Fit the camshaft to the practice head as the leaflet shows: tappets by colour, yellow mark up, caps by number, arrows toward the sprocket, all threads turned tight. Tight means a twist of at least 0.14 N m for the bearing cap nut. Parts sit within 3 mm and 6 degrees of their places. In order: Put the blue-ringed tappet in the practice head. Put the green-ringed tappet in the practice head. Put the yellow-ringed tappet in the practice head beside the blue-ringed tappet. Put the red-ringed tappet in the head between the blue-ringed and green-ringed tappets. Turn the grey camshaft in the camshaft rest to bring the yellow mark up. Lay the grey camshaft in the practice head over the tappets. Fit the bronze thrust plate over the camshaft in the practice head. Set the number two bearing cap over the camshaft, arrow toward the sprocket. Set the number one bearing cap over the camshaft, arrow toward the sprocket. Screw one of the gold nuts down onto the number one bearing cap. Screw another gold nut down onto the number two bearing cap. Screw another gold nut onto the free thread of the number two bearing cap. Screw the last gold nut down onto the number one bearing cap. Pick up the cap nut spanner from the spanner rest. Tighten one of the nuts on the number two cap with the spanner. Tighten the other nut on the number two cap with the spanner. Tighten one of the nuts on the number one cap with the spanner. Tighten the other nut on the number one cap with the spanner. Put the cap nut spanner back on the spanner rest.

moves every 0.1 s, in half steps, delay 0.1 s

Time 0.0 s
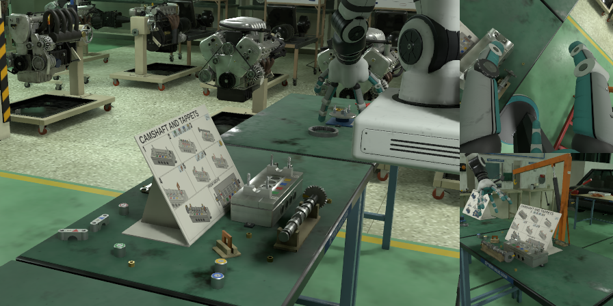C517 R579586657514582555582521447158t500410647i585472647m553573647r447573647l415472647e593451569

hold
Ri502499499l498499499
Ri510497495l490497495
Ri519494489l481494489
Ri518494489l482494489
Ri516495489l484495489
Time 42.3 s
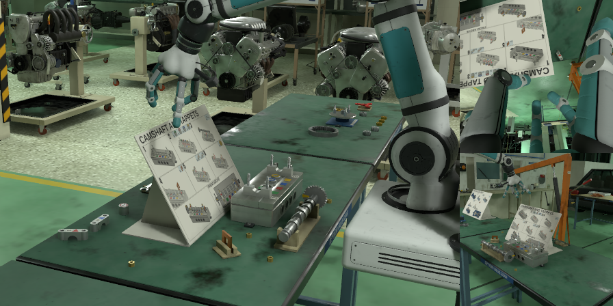C517 R460584621462591518407464489042t500471646i611464631m517523647r483523647l388463629e574506565

R416480422494490498500
R430484436494490498500
R454490457494494498500
R481494482
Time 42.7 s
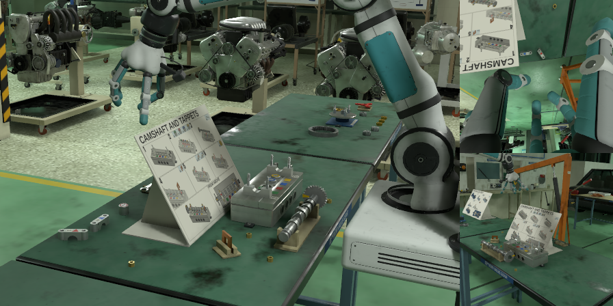C517 R443580606464592513407466484042t500471646i611464631m517523647r483523647l388463629e563510565

R499496497
hold
hold
hold
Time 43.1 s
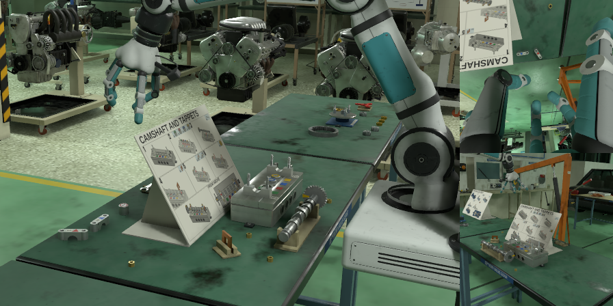C517 R441580604464593512407466484042t500471646i611464631m517523647r483523647l388463629e560511565

hold
R505500504
hold
R505498504
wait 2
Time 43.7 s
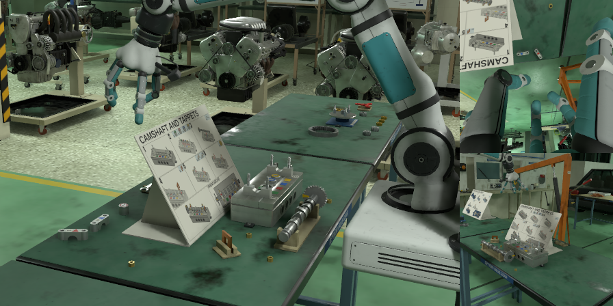C517 R442580605464593512407466484042t500471646i611464631m517523647r483523647l388463629e560511565

hold
B504495500
B510485500
B518473500
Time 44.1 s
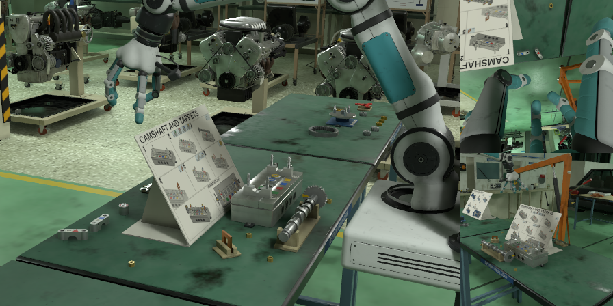C517 R441580606464592512407466484042t500471646i611464631m517523647r483523647l388463629e560511566

R501500509500500500500 B525462499
B531455499
R501500503 B534450499
B534449499
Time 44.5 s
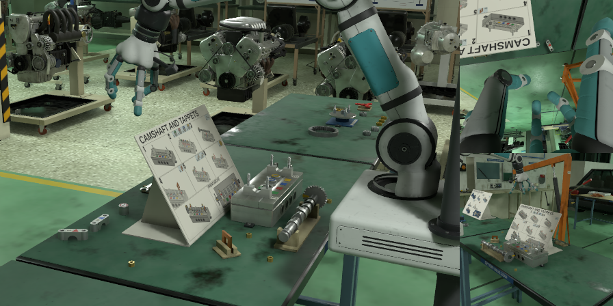C517 R437580627464592512407466484042t500471646i611464631m517523647r483523647l388463629e557511583

B533450499
B531455499
B526462500
B519472500
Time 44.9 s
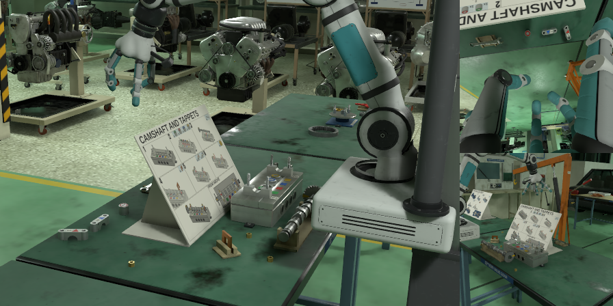C517 R432580652464593512407466485042t500471646i611464631m517523647r483523647l388463629e552511608

B512483499
hold
hold
hold
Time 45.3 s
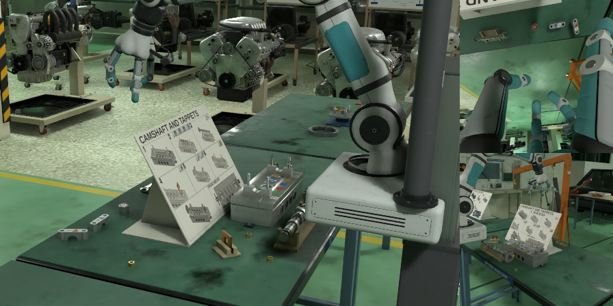C517 R431580659464593512407466485042t500471646i611464631m517523647r483523647l388463629e550511618

hold
R500500504
hold
hold
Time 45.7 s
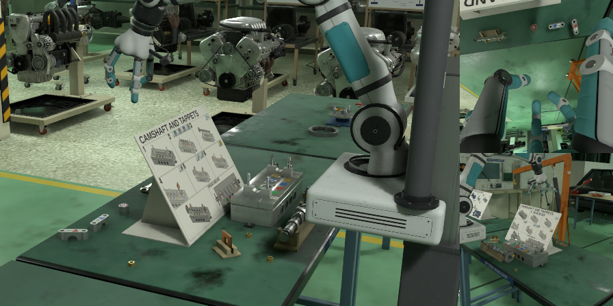C517 R431580659464593512407466485042t500471646i611464631m517523647r483523647l388463629e549511618

hold
R485524507500500496500
R463554514497500490500
R442586519495500485500
R437600519493500485500
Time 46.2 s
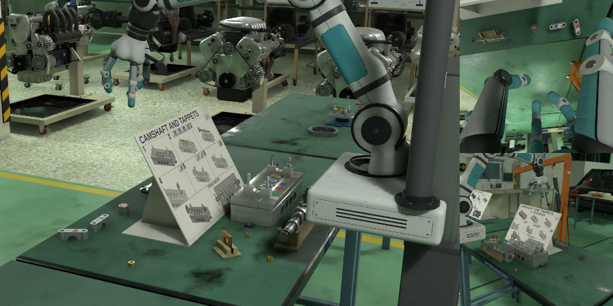C517 R427586660467594511406469485042t500471646i611464631m517523647r483523647l388463629e543515620

R445610516494500483500
R458610514492500480500
R481616506493500478500
R503624497493500478500
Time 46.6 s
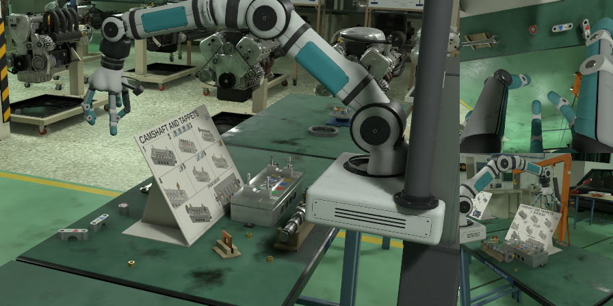C517 R415609663481598506403482486042t500471646i611464631m517523647r483523647l388463629e523534627

R526624488494500483500
R542620484495500485500
R554606482496500488500
R554590480496498492500
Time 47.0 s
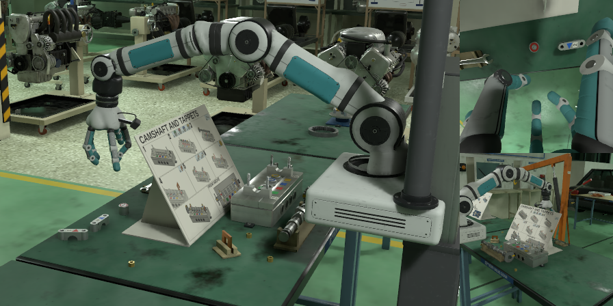C517 R419636661496600502401496487042t500471646i611464631m517523647r483523647l388463629e516546629

R549566482498500495500
R542544484499500497500
R527522491
R514506497
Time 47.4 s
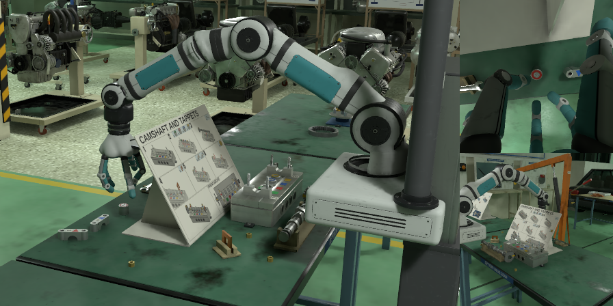C517 R429651657500600500401500486042t500471646i611464631m517523647r483523647l388463629e517544628

hold
hold
R500514500
R501532498
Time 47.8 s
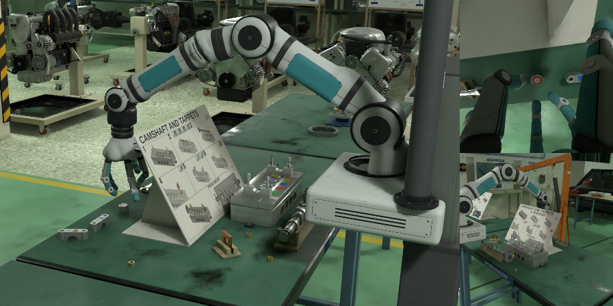C517 R431652656500600500401500486042t500471646i611464631m517523647r483523647l388463629e517543628

R503538499
R502534501
R502530501
R502528501
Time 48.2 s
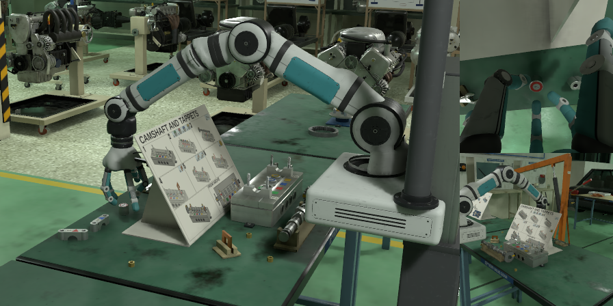C517 R430660656500600500401500486042t500471646i611464631m517523647r483523647l388463629e515547628

R502516501
hold
hold
hold
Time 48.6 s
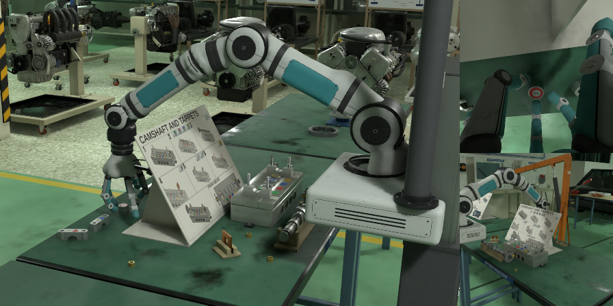C517 R430664656500600500401500486042t500471646i611464631m517523647r483523647l388463629e514549629

Rt500501500m499498500r501498500
Rt500505500m496496500r503495500
Rt500508500m495493500r505493500
Rt500510501m496496500r503495500
Rt500504500m497495499r504495499
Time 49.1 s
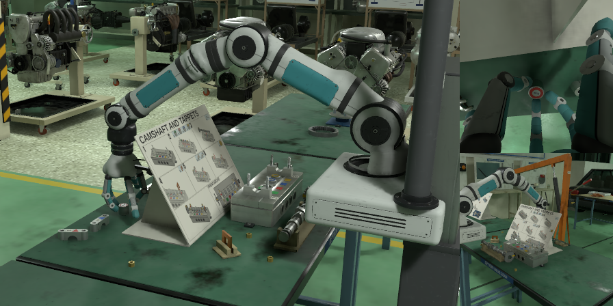C517 R430664656500600500401500486031t500477646i611464631m514519647r486519647l388463629e514549629

Rt500505500m497496500r503496500
Rt500507496i501500499m495494497r505494497l502500502
Rt500516491i498501502m491489493r508489493l505502504
R502494501t500520487i495502504m489485489r510486489l506502505
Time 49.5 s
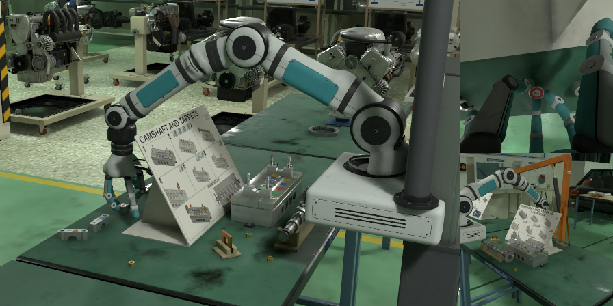C517 R430664656500600500401500486024t500481647i610464631m512516647r488516647l388463630e514549629

R501472503t500517490i493502506m491487491r509487491l506502505
R502444507501502503500i493502505l506502505
R501422526505506508500t500518489i494502505m490485490r510486491l506502505
R501412549508510514500t500519488i495502504m490485489r510485490l506502504
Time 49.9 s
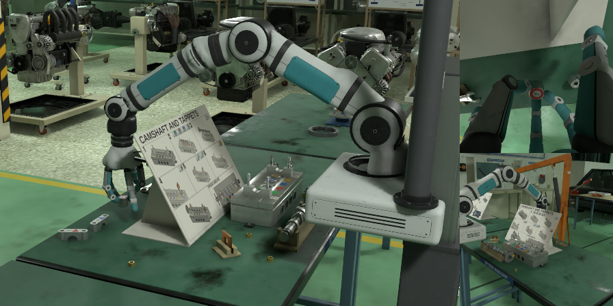C517 R430656657499600501401499487022t500482646i603467638m511516646r489515646l396466636e516546628

R500412575511514521500i495502503m489484489l506502504
R500416592514518525500i498500501l507502504
R503420601516520527500i499500500r511485490l507502504
R507420601514520526500i497501502r511485489l507502504
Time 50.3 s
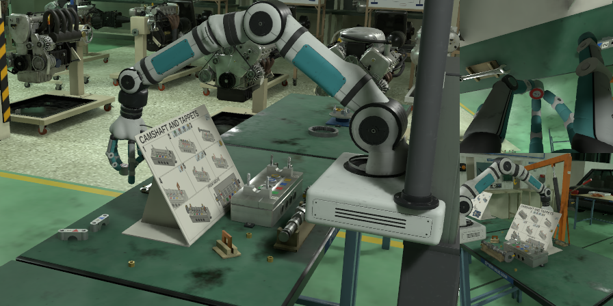C517 R429638674484598511401484498022t500482646i598468641m511516646r489515646l403469641e524535631

R514420599514520526500l506502503
R521420599512520526500
R530422598509520522500
R539424596508520518500
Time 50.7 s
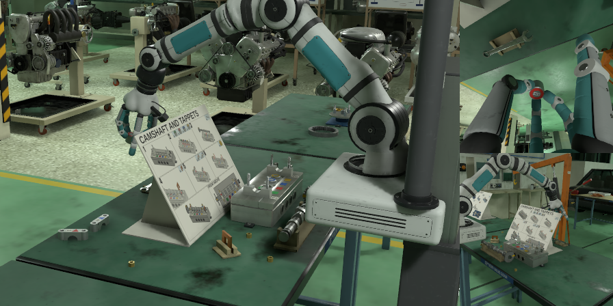C517 R432622696468592523407465510022t500482646i595469643m511516646r489515646l410471645e534527634

R554428590508520514500
R567430585505522510500
R578432576500522506500
R588436567499520504500
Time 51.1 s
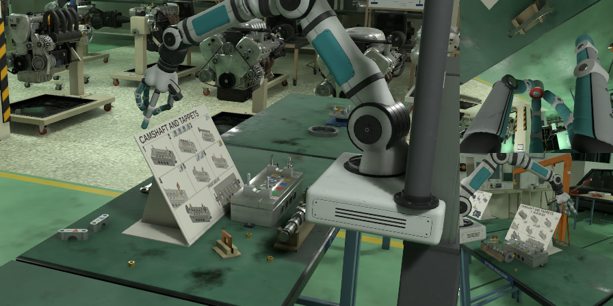C517 R443606715464588532413456523022t500482646i595469643m511516646r489515646l410471645e543521637

R599440554497520501500
R607442544494522500500
R613444535493522497500
R615448528491520497500
